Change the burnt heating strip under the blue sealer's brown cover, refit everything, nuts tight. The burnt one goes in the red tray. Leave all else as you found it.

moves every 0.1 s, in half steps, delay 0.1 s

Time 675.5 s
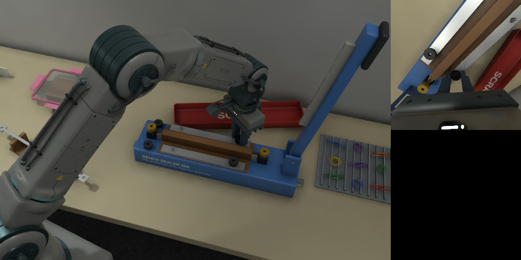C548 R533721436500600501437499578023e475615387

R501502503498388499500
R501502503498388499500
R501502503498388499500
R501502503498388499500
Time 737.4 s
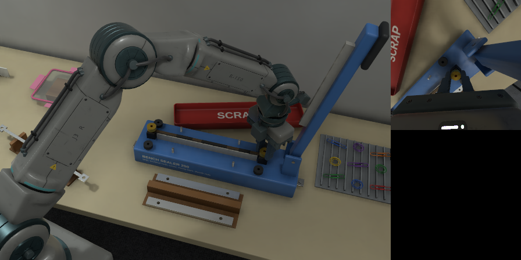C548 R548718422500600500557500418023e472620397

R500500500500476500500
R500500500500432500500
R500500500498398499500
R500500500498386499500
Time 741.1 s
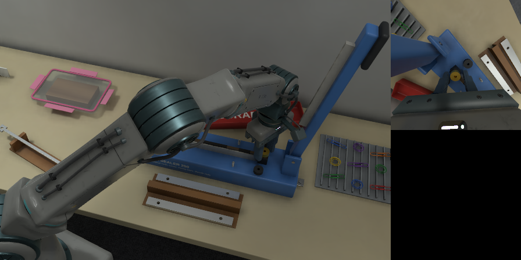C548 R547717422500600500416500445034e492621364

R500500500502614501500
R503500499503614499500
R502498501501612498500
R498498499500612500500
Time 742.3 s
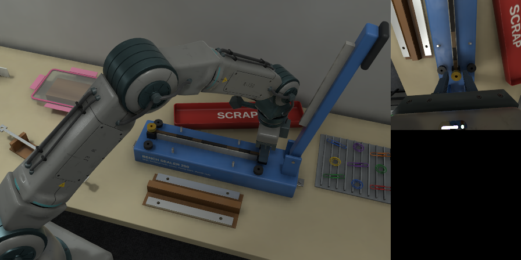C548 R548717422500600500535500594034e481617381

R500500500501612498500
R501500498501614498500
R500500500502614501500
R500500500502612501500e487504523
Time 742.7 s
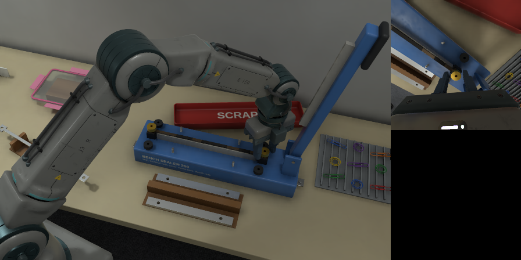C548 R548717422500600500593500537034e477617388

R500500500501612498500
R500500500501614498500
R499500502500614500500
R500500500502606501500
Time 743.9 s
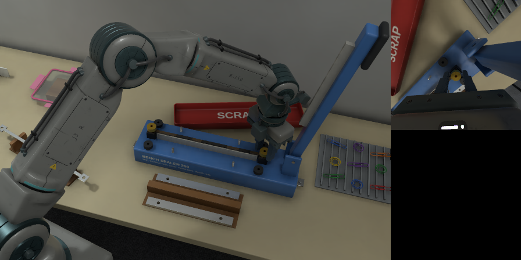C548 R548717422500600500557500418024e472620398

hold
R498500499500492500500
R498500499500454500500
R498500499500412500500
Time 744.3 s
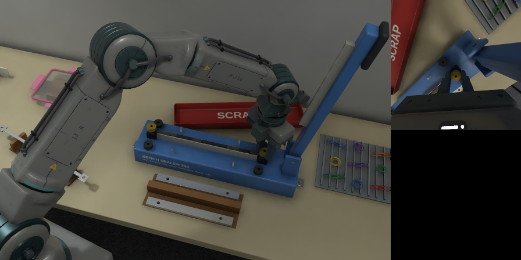C548 R548717422500600500562500422024e472620397

R498500499498390499500e518490466
R500500500498384499500
R501500498498384499500
R501500498498386499500
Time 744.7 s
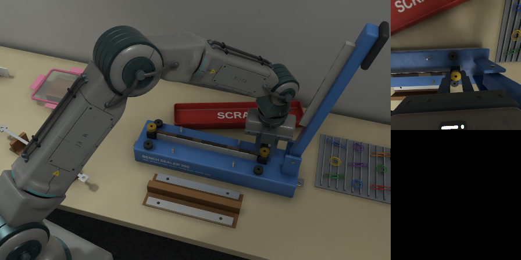C548 R548717422500600500599500489024e475618391

R501500498497388501500
R500500500497386501500
R500500500498386499500
R500500500499386502500
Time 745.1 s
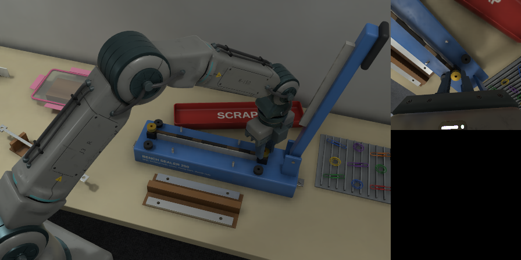C548 R548717422500600500575500566024e478617386

R500500500499386502500
R500500500497388501500
R500500500497388501500e520502467
R500500500497386501500
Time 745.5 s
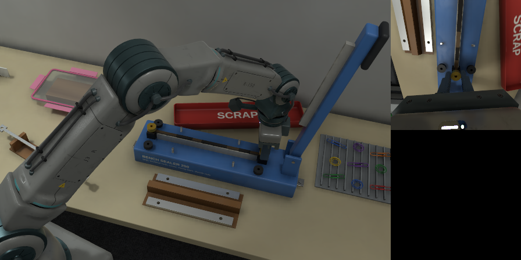C548 R548717422500600500502500600024e481617380

R500500500497386501500
R501500498497386501500
R501500498497386501500
R500500500498388499500
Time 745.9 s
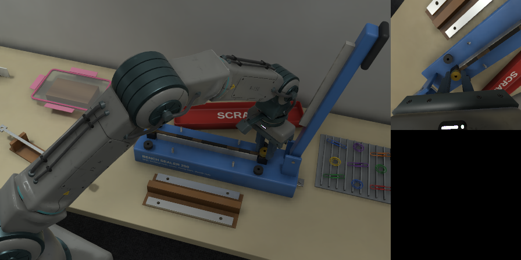C548 R548717422500600500427500568024e485618373

R500500500498388499500
R500500500498386499500
R500500500498386499500e521512470
R500500500497386501500
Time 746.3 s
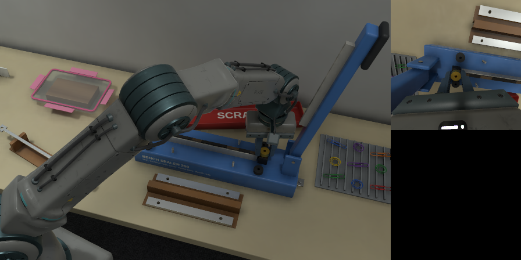C548 R548717422500600500400500492024e489619368

R500500500497386501500
R500500500499394502500
R500500500500434500500
R500500500500476500500
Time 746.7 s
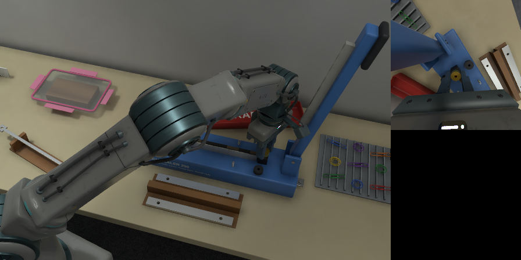C548 R548717422500600500435500424024e493622362

hold
hold
R500500500500500500510
hold
hold
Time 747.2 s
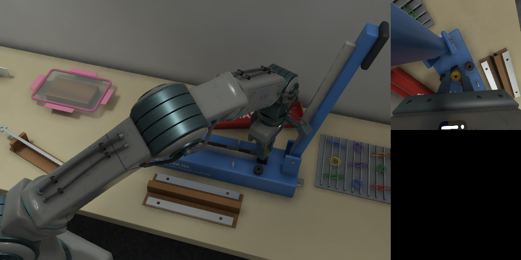C548 R548717422500600500438500422032e493623362

hold
R498500499500508500500
R499500497500546500500
R501500498500588500500
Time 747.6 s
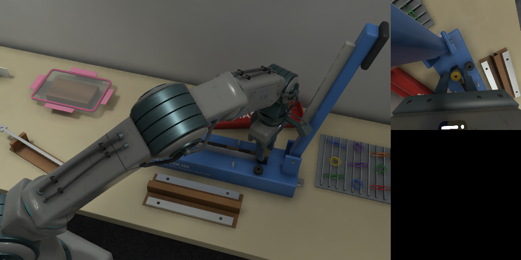C548 R548717422500600500436500423034e493622362

R499500502503610499500
R499500502503614499500
R500498500500614500500e485492522
R502498501500612500500
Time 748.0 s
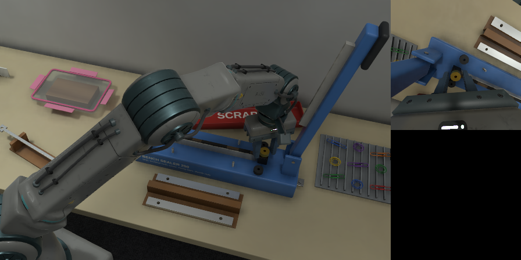C548 R548717422500600500401500484034e489620367

R500500500503612499500
R498500499503614499500
R498500499500614500500
R502500501500612500500
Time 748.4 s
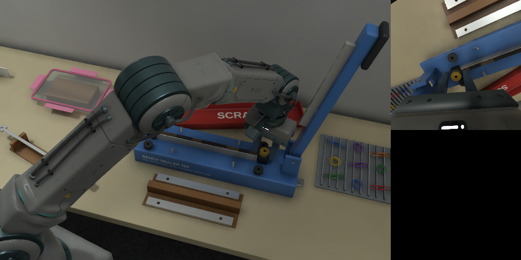C548 R548717422500600500422500563034e486618372

R502500501501612498500
R500500500503614499500
R498500499502614501500
R500500500502614501500
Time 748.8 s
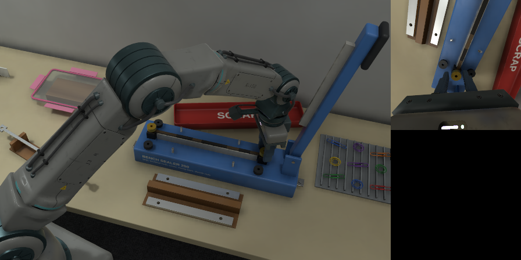C548 R548717422500600500494500600034e482617379

R500500500500612500500e487500523
R500500500500612500500
R501500498501614498500
R500500500501614498500
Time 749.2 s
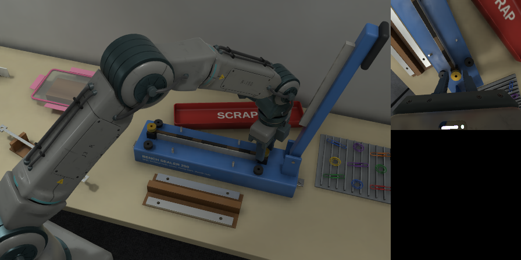C548 R548717422500600500569500572034e479617384

R497500501502612501500
R500500500502612501500
R500500500500614500500
R500500500501614498500
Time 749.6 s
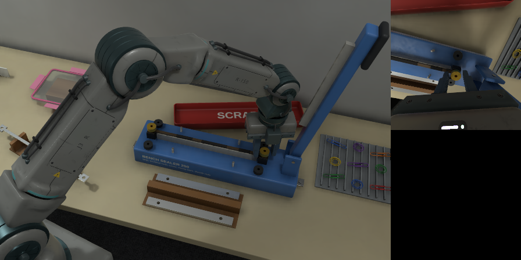C548 R548717422500600500600500497034e476618390

R500500500501612498500
R500500500500606500500
R500500500500568500500
R500500500
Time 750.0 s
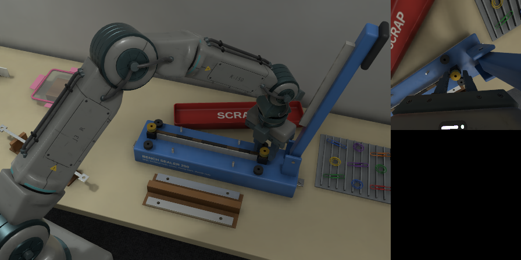C548 R548717422500600500573500431034e472620397

hold
hold
R499500502500500500466
R500500500
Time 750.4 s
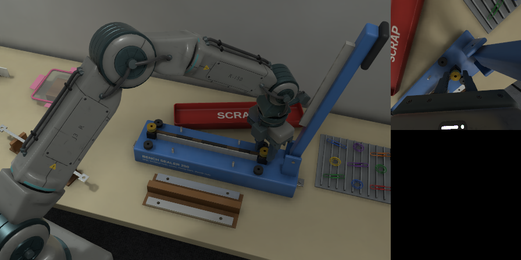C548 R548717422500600500558500418034e471620398

hold
hold
R501500498500492500500
R501500498500454500500e509492480
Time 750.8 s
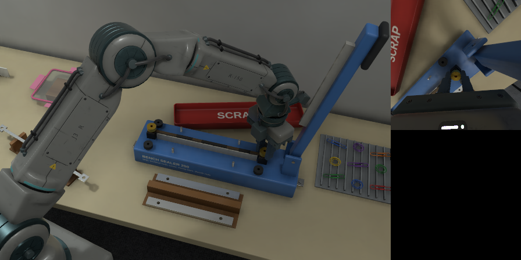C548 R548717422500600500558500418023e471620398

R501500498500412500500
R501500498500390500500
R500500500498386499500
R500500500498386499500
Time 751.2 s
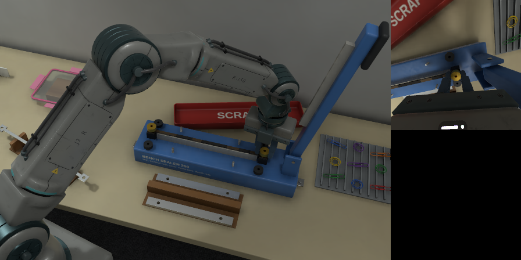C548 R548717422500600500595500469023e474618393

R500500500497386501500
R501500498497388501500
R501500498498388499500
R501500498500386500500
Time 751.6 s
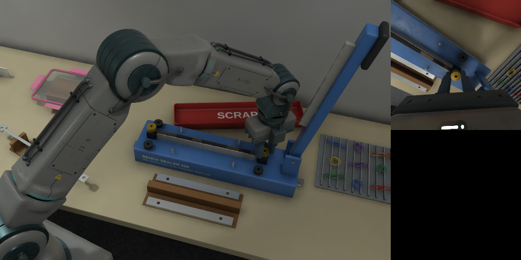C548 R548717422500600500587500549023e477617387

R501500498497386501500e520498467
R501500498497386501500
R499500497497386501500
R499500497497388501500
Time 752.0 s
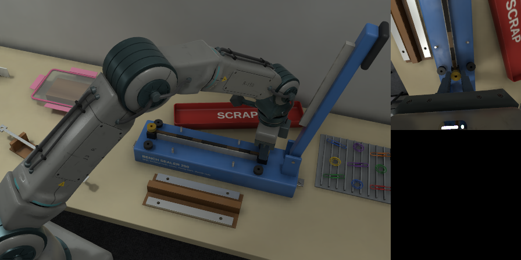C548 R548717422500600500522500598023e481617381

R499500497497388501500
R499500497497386501500
R499500497497386501500
R499500497497386501500
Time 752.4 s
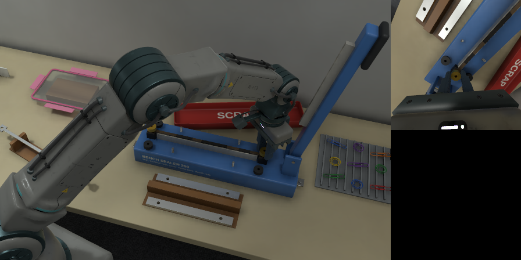C548 R548717422500600501442499582023e484617375

R499500497496388500500e521512470
R499500497496388500500
R499500497497386501500
R501500498498386499500
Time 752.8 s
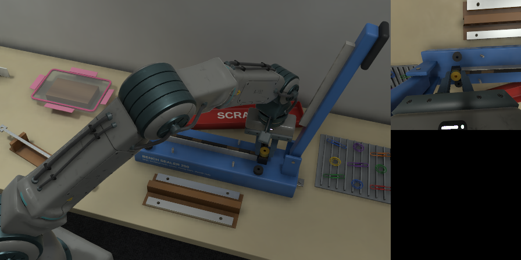C548 R548717422500600500401500513023e488619369

R501500498498386499500
R501500498497388501500
R501500498497394501500
R501500498498432499500
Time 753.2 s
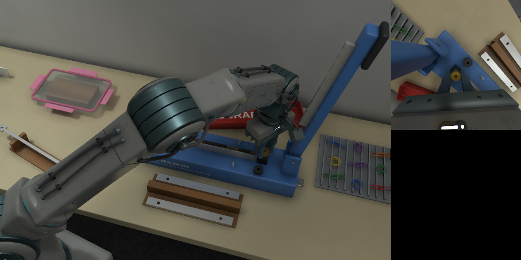C548 R548717422500600500423500436023e492622363

hold
hold
hold
R501500498500500500511
hold
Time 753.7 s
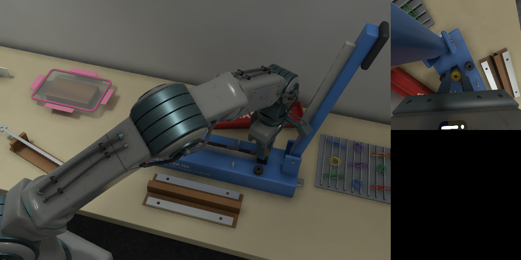C548 R548717422500600500438500421023e493623362

hold
hold
R497500501500526500500
R500500500500570500500
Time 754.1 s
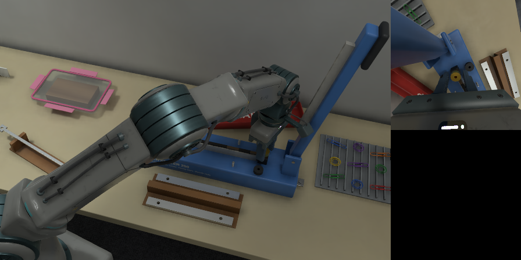C548 R548717422500600500438500421034e493623361

R499500502500602500500
R499500502501612498500e485488524
R500500500501614498500
R501500498502614501500
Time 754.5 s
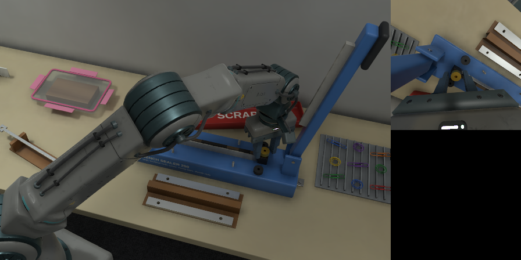C548 R548717422500600500403500474034e490620366

R499498502502612501500
R499500502501612498500
R500500500501614498500
R500500500502614501500
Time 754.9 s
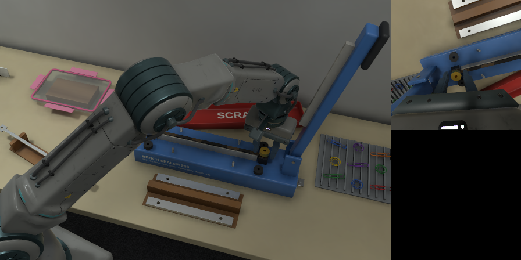C548 R548717422500600500416500554034e486618372

R500498500502614501500
R500500500500612500500
R498500499501612498500e485496522
R500500500501614498500
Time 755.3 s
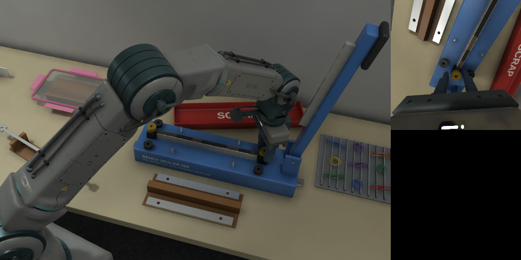C548 R548717422500600500483500599034e483617378

R500500500502614501500
R499500502502612501500
R500500500500612500500
R499500497501614498500
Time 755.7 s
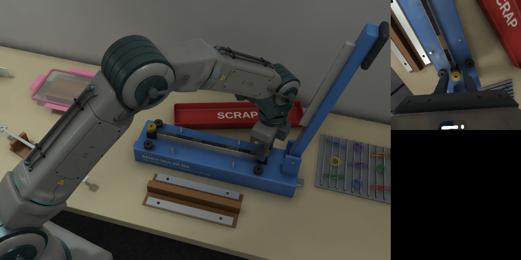C548 R548717422500600500562500579034e479617383

R500502500501614498500
R500500500502612501500
R500500500502612501500
R500500500500614500500
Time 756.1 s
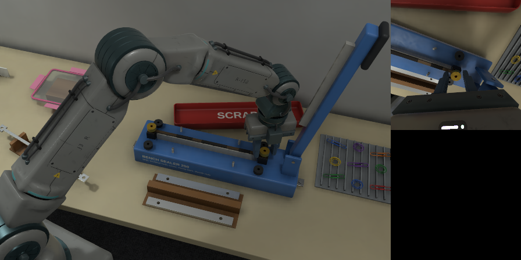C548 R548717422500600500600500507034e476618390

R497500501500614500500e486506525
R499500502501612498500
R501500498501588498500
R500500500500544500500
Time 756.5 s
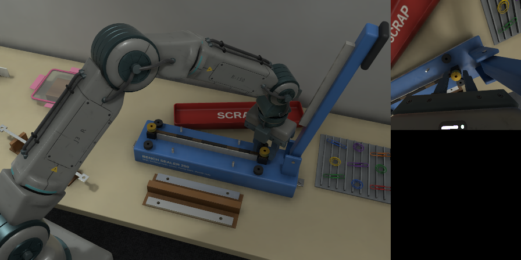C548 R548717422500600500572500431034e473619395

hold
hold
R500500500500500500500
hold
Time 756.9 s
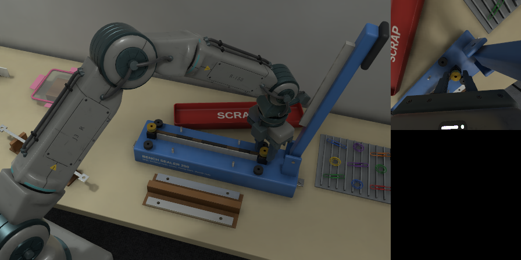C548 R548717422500600500558500418034e472620397

hold
R500500500500500500466
hold
hold
hold
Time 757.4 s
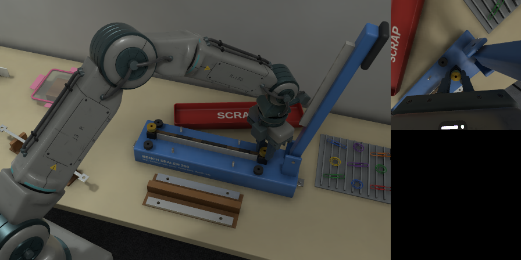C548 R548718422500600500557500418024e472620397

R500500500500474500500
R500500500500430500500
R501500498500398500500
R501500498498388499500
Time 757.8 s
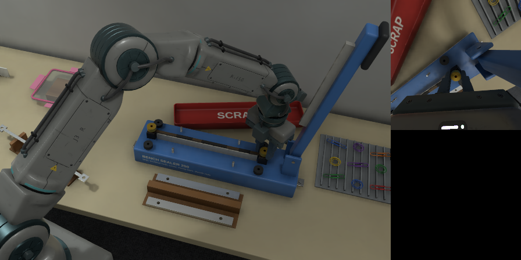C548 R548718422500600500575500433024e473619395

R501500498498388499500
R500500500498386499500
R500500500498386499500
R500500500498386499500
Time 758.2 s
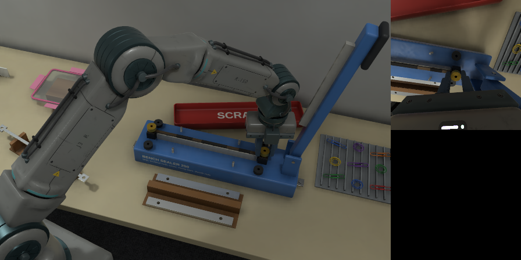C548 R548717422500600500600500510024e476618390

R500500500498386499500e518496466
R501500498498388499500
R501500498499388502500
R501500498497386501500
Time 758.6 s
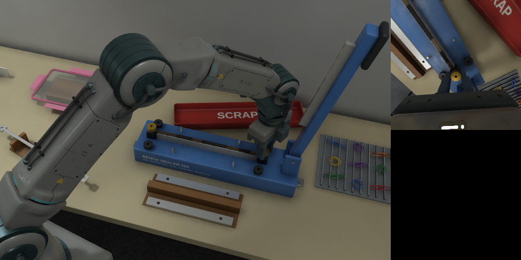C548 R548717422500600500560500580024e479617383

R501500498497386501500
R500500500497388501500
R500500500497388501500
R501500498498386499500
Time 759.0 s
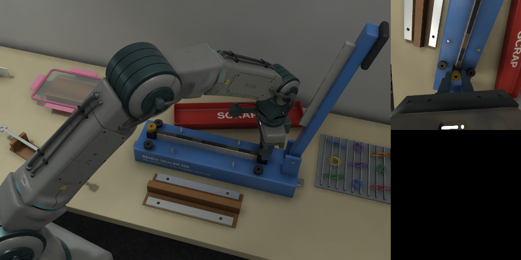C548 R548717422500600500481500598024e483617377

R501500498498386499500e519506469
R501500498498386499500
R501500498498386499500
R501500498498388499500
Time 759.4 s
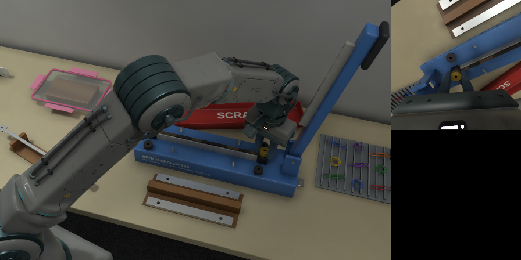C548 R548717422500600501414499552024e487618371

R501500498496388498500
R500500500498386499500
R500500500497386501500e522514471
R500500500497386501500
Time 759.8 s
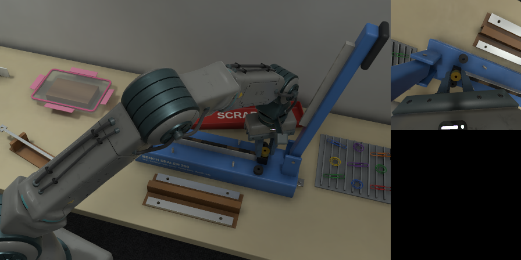C548 R548717422500600500404500471024e490620366

R500496500500412500500
R498488499500456500500
R498486499
R500492500
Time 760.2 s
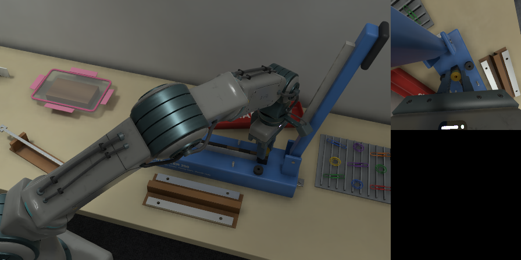C548 R548716422500600500438500422024e493622361

hold
hold
hold
hold
R485496500500508500500
